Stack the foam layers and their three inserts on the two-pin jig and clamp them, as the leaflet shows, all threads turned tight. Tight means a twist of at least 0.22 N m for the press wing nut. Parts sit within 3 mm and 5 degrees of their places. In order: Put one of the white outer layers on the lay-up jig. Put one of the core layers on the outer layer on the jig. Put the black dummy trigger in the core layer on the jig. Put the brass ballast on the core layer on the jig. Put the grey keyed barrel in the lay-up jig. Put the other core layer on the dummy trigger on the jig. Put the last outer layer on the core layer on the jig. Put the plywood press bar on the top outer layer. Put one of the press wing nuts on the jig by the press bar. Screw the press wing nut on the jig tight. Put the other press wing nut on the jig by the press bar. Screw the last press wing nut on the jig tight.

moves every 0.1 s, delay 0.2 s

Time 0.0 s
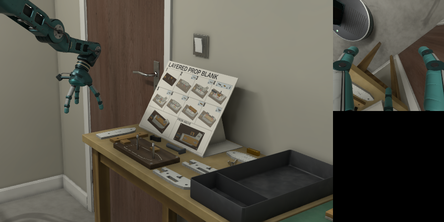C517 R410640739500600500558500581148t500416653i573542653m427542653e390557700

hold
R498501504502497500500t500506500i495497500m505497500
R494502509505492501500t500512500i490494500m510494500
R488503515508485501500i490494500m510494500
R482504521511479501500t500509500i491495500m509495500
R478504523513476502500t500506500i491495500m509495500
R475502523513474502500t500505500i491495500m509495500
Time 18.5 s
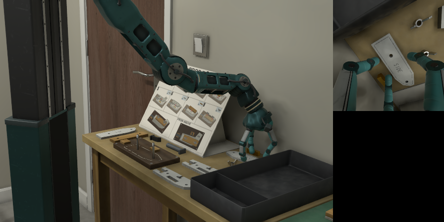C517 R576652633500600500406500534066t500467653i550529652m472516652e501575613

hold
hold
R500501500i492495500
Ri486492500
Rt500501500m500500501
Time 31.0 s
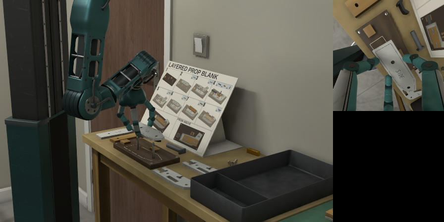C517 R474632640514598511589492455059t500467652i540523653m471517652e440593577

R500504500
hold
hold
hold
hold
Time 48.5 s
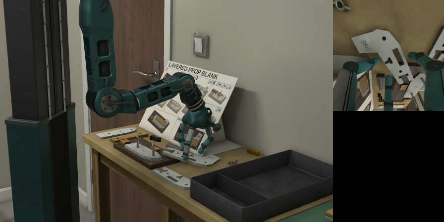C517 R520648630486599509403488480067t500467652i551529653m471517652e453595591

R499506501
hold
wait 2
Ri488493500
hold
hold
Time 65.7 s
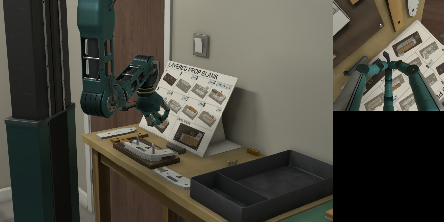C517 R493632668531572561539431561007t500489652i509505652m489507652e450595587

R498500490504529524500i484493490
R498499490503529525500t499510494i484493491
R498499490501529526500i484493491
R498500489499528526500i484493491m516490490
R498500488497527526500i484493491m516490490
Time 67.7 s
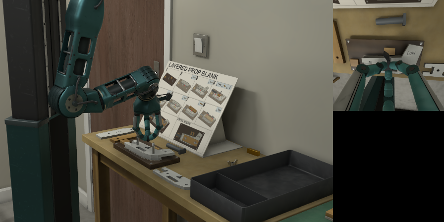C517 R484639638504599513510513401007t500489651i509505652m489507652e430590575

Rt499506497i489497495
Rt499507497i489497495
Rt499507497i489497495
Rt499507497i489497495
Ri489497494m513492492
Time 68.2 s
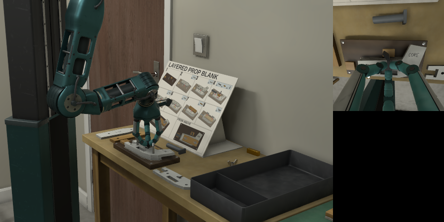C517 R484643638504599514509513401007t500488652i510506652m489507652e429590574

Ri489497494m513492492
Ri489497494m513492492
Rt499507497i489497495
Rt499507497i489497495
R500500500500500501500t499507497i489497495
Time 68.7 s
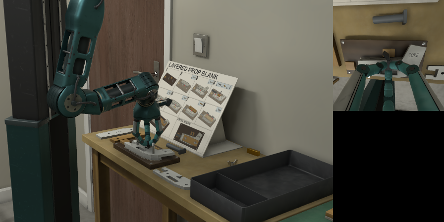C517 R484643638504599514509513401007t500488652i510506652m489507652e429590574

R500501500500500502500t499507496i489497494m513492492
R501502499500500503500t499507496i489497494m513492492
R501502499t499507496i489497494m513492492
R500502500t499506497i489497495m513492492
R499502500t499506497i489497495m513492492
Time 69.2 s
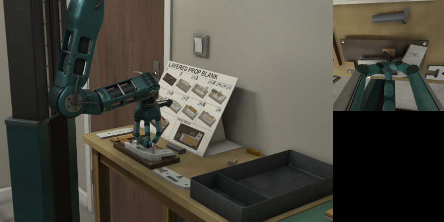C517 R484643638502599514509513401007t500489652i510506652m489507652e430590575

R498501499t499506497i489497495m513492492
R498501498t499506497i489497495m513492492
R499501498t499507497i489497495m513492492
R500501498t499507497i489497495m513492492
R501501498499500501500t499507497i489497495m513492492
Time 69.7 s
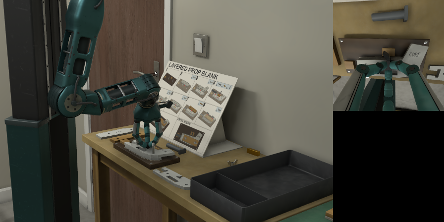C517 R484644637501599514509513401007t500488652i510506652m489507652e429590575

R501500499497500501500t499507497i489497495m513492492
R501500500495500501500t499507496i488497494m514491491
R501501501494500502500t499509495i487496493m515490490
R501501502494500502500t499510495i485495492m516490490
R500501502494500501500t499508496i487496493m515490490
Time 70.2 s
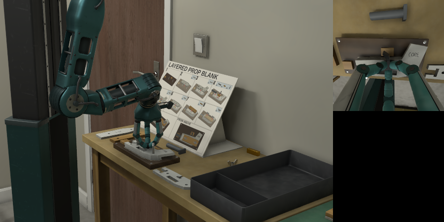C517 R484644637500600510509510401007t500488652i510506652m489507652e431591576

R500501503494500501500t499506497i490498495m512492492
Rt499506497i490498495m512492492
Rt499506497i490498495m513491492
Rt499506497i489498495m513491492
Rt499506497i489498495m513491492
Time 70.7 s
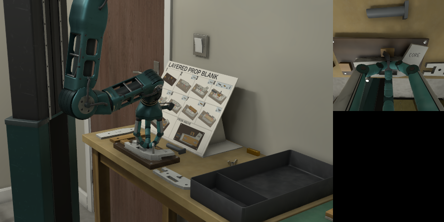C517 R484645638497600500509500400007t500488651i510506652m489507652e437592577

Rt499505498i492498497m510493495
Rt500502499i497499499m504498498
R501501500t500499500i501500500m499500500
Rt500499500i501501500
Rt500498500i502501500m499501500
Rt500498500i503502500m498501500
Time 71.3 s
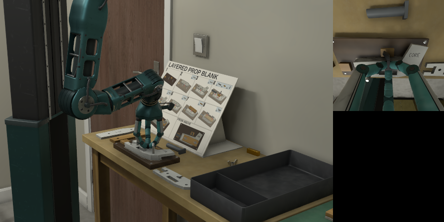C517 R484645638498600500509500400009t500488652i510506652m488507652e437592577

R500500500t500496500i504502500m497502500
R500498500t500497500i504502500m498501499
R500496500m500500499
R500492500t500499500i502501500m499500500
R500488500t500499500i502501500
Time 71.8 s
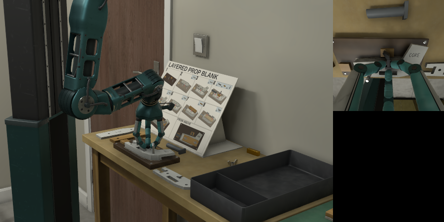C517 R484645638498600500509500400017t500483652i514508652m485509652e437592578

R500486500
R500486500
R500489500t500499500
R500493500
R500497500
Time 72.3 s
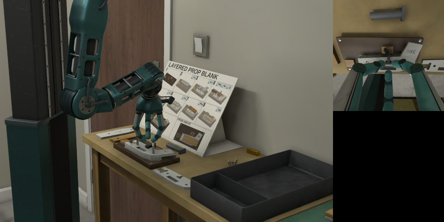C517 R484639638498600500509500400020t500482652i516509652m484509652e437593578

R500499500
hold
hold
R505493496500502500500t500493500i506503500m494504500
R513487492500505500500t500488500i510506500m489506500
R527489485500509500500t500483500i515508500m485509500
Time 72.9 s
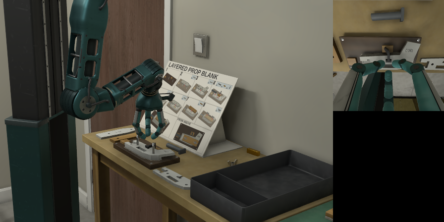C517 R484637638498600500509500400020t500481652i516509652m484509652e438593578

R540494479499513500500t500482501i516509501m484509501
R547497479499515499500t500482500i517510500m483510500
R550499481499516499500t500485500i514508500m486508500
R552500485499516499500
R553500489499516499500i505503500
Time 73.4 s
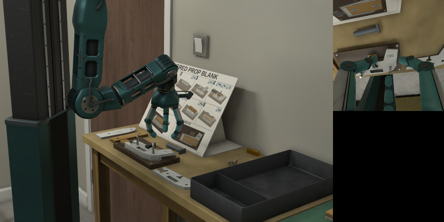C517 R500632629498600501490500401063t500459653i534520653m466520653e442594586

R554500494499516499500
R554500499499516499500
R553500504499516499500
R552500509499516499500
R551500514499516499500
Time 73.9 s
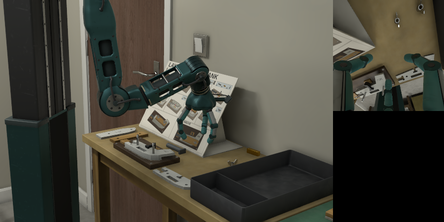C517 R530632624498600500460499408083t500450652i543525652m457525652e462594593

R550502518499515499500
R545512519500514499500
R538522519500513499500
R524527514500508499500
R511527507500504498500
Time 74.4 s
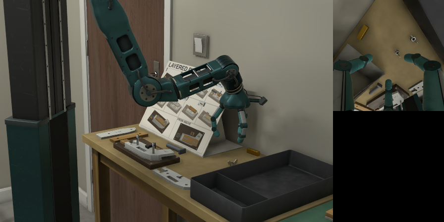C517 R557634631498600499435498424083t500450652i543525652m457525652e485587600

R503521503
R500512501
hold
R499502500
hold
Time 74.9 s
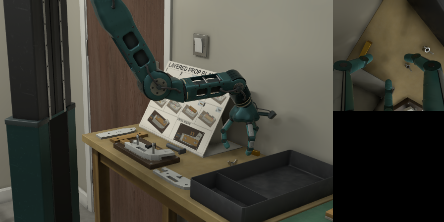C517 R564646635499600499429498430083t500450652i543525652m457525652e490585603

hold
Rt500488500
Rt500488501
Rt500489501
Rt500493501
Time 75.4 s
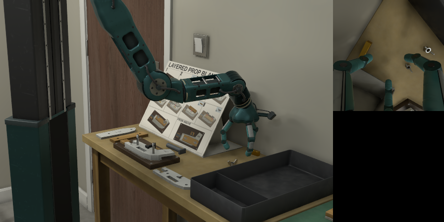C517 R564646635499600499429498429085t500448652i543525652m457525652e490585603

Rt500493500
Rt500493500
Rt500493500
Rt500494500
Rt500494500
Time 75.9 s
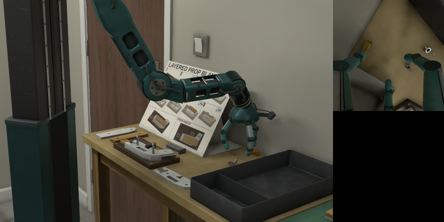C517 R564646635499600499429498429095t500432653i543525652m457525652e490585603

Rt500494500
Rt500494500
Rt500494499
R500501501t500493499
R503504503
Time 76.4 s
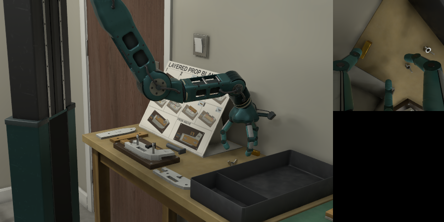C517 R564646635499600499429498429102t500422653i543525652m457525652e490585603

R506508506
R505510505
R502510502
R500508500
R500507499
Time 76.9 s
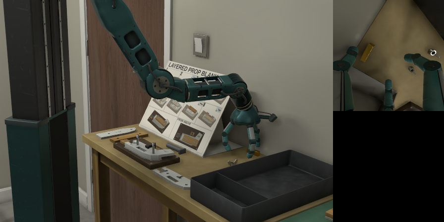C517 R566650637499600499429498430106t500415652i543525652m457525652e492583604

R500505500
R500504500
hold
hold
hold
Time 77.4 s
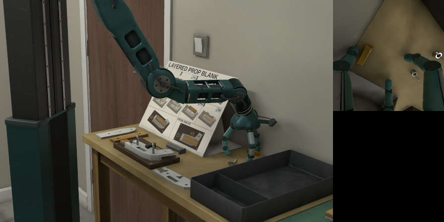C517 R566653637499600499429498429106t500415652i543525652m457525652e493583604

hold
R496500496
R492500492
R490500490
R489500490
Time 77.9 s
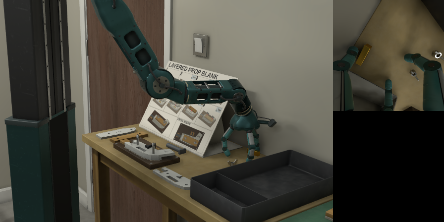C517 R565653636499600499429498429106t500415652i543525652m457525652e492583604

R489500490t500500499
R490500491t500498499
R490501491t500499499
R490500490t500501500
R490500490t500501501
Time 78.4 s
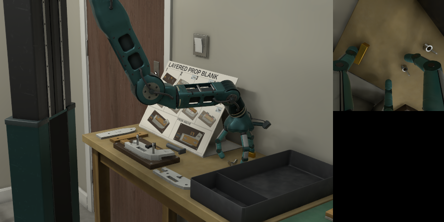C517 R559653631499600499429499429107t500414651i543525652m457525652e485587600

R490500490t500501501
R489500490
R489501491t500499500
R493500493t500498499
R495500495
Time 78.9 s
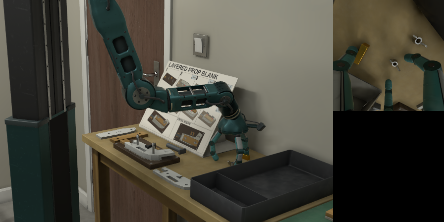C517 R554653625499600499429499429107t500414652i543525652m457525652e478590597

Rt500501500
hold
Rt500503501
Rt500502501
Rt500501501
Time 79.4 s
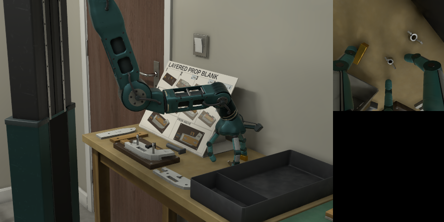C517 R552653623499600499429499429108t500413651i543525652m457525652e476591596

Rt500499500
Rt500507501i498499500m502499500
R502499502t500511501i493496500m507496500
R504498503i490494500m510494500
R504494504i490494500m510494500
R504490504i490494500m510494500
R503486503i489494500m510494500
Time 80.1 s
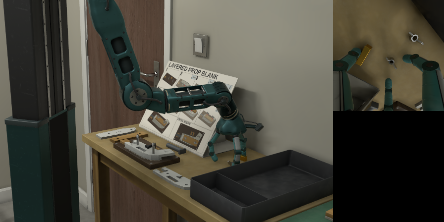C517 R553653624499600499429498430093t500423653i538522653m462522652e477591596

R502482502i489494500m510494500
R501478500500499500500i490494500m510494500
R501475498500497501500t500519500i493496497m506496498
R502474494500486501500t500513500i498499500m501499500
R503474489499474500500t500515499i498499500m502499500
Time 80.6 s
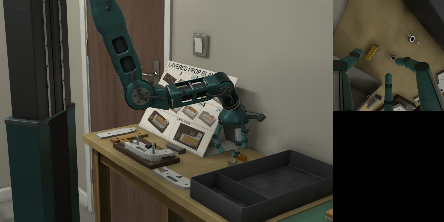C517 R554644625499600499430499429070t500424653i523514653m476514652e478590597

R504480486499466500500t500511499
R504487485500463501500t500514500
R505492485500462501500t500513500
R505495485499462501500t500512500
R505497485499462500500t500512500
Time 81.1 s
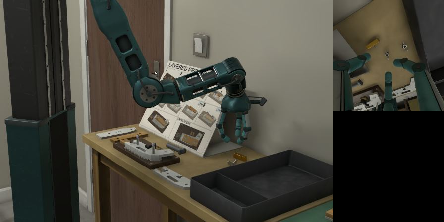C517 R555633620500600498471498404049t500447652i520511652m480511652e486587595

R505498484499463497500t500512500
R504499483499469487500t500512500
R503500483499474478500t500512500
R502500484496475475500t500512500
R503500485491474475500t500509497i488493495m512493495
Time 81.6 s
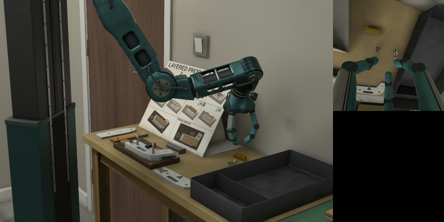C517 R558631611511599498538494408036t500466653i519511652m481511652e494584592

R504501487487472478500t500501500i500500501m500500501
R505501489484470482500t500502499i498499499m502499499
R507501492483469485500t500510497i492496496m508496496
R508501494482469488500t500502501i504502501m496502501
R507501500481469491500
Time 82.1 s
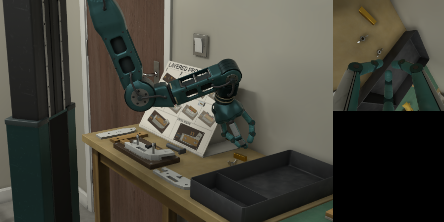C517 R561631603552586499569458442023t500476652i516509651m484509651e480590591

R506500507481468494500
R504499510482467496500
R503499511482467498500t500499500
R502500511482467501500
R502500512482467503500
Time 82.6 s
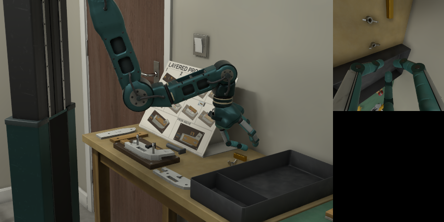C517 R565631604563577508577436507027t500478653i519511652m481511652e478590593

R502499512482467505500
R502500513482467507500
R502499514483467509500
R502499515484468512500
R503499516485470516500
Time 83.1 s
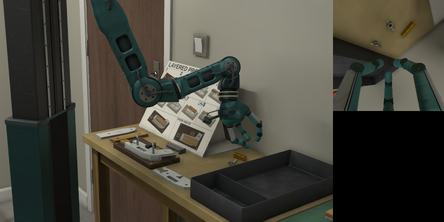C517 R566631611549585517555455570028t500478652i519511652m481511652e484588598

R503500517486471519500
R503500518488472520500
R502499517491473518500
R501499517495469511500
R500500516499465504500
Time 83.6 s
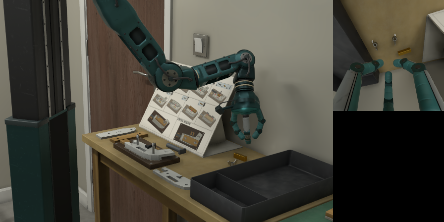C517 R566631619511599510513488599028t500478652i519511652m481511652e500577608

R498502515501463500500
R498503515501462499500
R499504516501462500500
R500507516500463500500
R501511516500464500500
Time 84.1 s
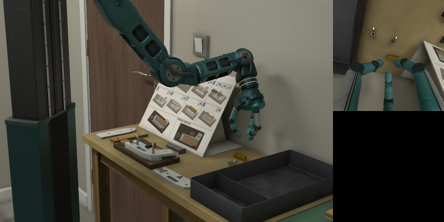C517 R566632628496600507450492586028t500478652i519511652m481511652e500577612

R500514514501467500500
R499518510501475500500
R499521507501483500500
R499514503501491499500
R500505501
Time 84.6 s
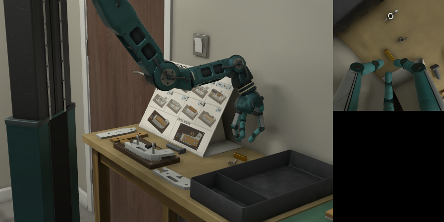C517 R566638636492600503409491540028t500478652i519511652m481511652e495579612

hold
hold
R500502500
R500505499
hold
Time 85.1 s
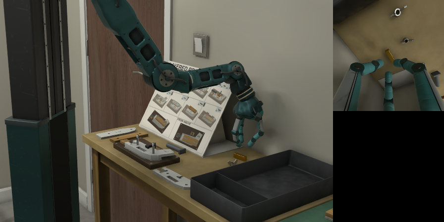C517 R566642637492600503406492533028t500478652i519511652m481511652e495580611

hold
R500500500
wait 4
R497509499499500501500
R494517498
R495518498500500500500
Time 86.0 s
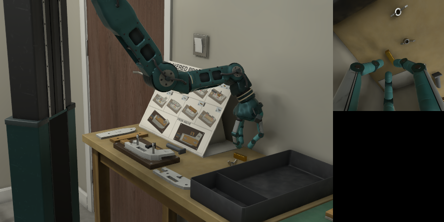C517 R566644637492600503406492533028t500478652i519511652m481511652e495580611

R498515499
R500511500
R501507500
hold
hold
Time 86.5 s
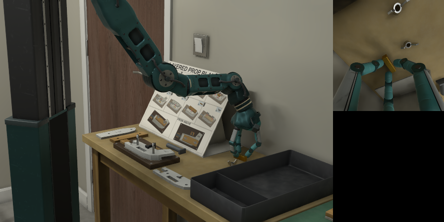C517 R564652636491600503406491533028t500478652i519511652m481511652e494580611

hold
R499500500
Ri493496501
hold
Ri492496500
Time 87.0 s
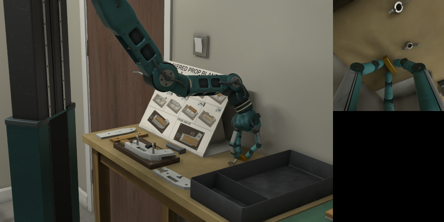C517 R564653636491600503406491533028t500478652i519511652m481511652e495580611

Ri494497499
Ri492495497
Ri489494496
Ri487493494
Ri486492492m501499500
hold
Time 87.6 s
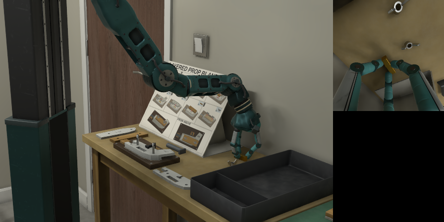C517 R564653636491600503406491533023t500477653i512507654m480512652e494580611

hold
R500502500
R500503500
hold
hold
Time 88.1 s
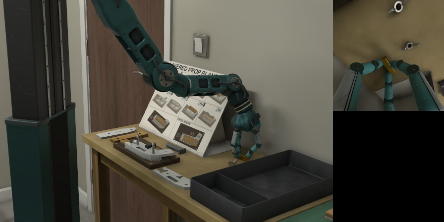C517 R564653636492600503406491533023t500477653i512507653m480512653e495580612

R500491500
R499478499
R497465496
R491459490
R480463482501501500500
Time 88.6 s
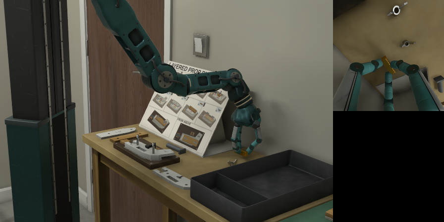C517 R564646636492600503406491533023t500477653i511507653m480512653e493581611

R468473477501501499500
R459486477501501499500
R453495482502502500500
R450500488502502500500
R448501493501501499500
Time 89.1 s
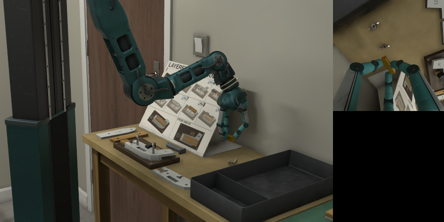C517 R548632626494600505406493535023t500477653i511507653m480512653e480589603

R448501498501501499500
R448501501502502500500
R449501504502502500500
R450500507502501499500
R450500509502501499500
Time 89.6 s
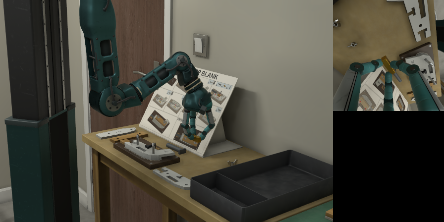C517 R520632624497600509407494537023t500477653i511507653m480512653e456595593

R449501510502502500500
R450501512502502500500
R451501513502501499500
R453505513502501499500
R457511513502501500500
